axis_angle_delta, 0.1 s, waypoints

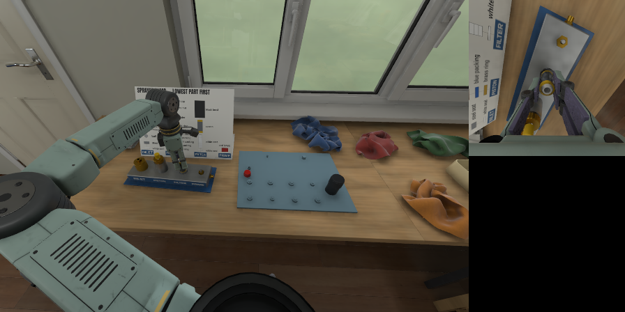R 664 323 822, 1 0 -100, -88 -47 0, 22. Base. Camera 236 18 1320, 70 16 -69, 22 -98 0

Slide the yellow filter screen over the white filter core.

position: 0.0 0.0 -0.1; rotation: -0.64 0.75 0.16 0.3; gripper: 3.2
base: 0.0 0.0 0.0
